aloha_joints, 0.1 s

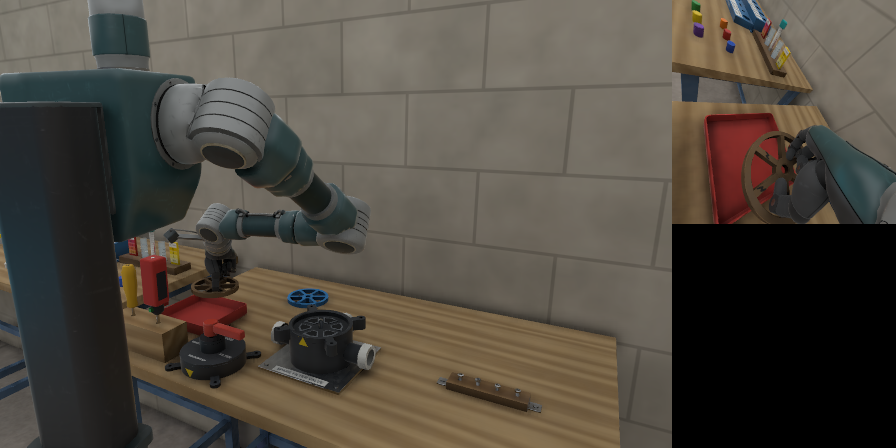R joints 53 17 -89 101 21 -67 62, 451 138 95, -1 0 -100, 86 51 -1, 16, tips 17 25 107, 17 67 108, 6 45 62, -10 43 56, -22 42 51. Torso joints 840. Base. Camera -512 -499 538, 92 30 -24, 30 -95 -1
[0.917, 0.290, -1.555, 1.760, 0.372, -1.171, 1.074, 0.16, 0.017, 0.025, 0.107, 0.017, 0.067, 0.108, 0.006, 0.045, 0.062, -0.010, 0.043, 0.056, -0.022, 0.042, 0.051, 0.840, 0.000, 0.000, 0.000]

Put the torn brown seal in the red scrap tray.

[0.907, 0.169, -1.552, 1.625, 0.347, -1.170, 1.104, 0.00, 0.017, 0.030, 0.105, 0.018, 0.060, 0.105, 0.006, 0.045, 0.062, -0.010, 0.043, 0.056, -0.021, 0.042, 0.051, 0.839, 0.000, 0.000, 0.000]
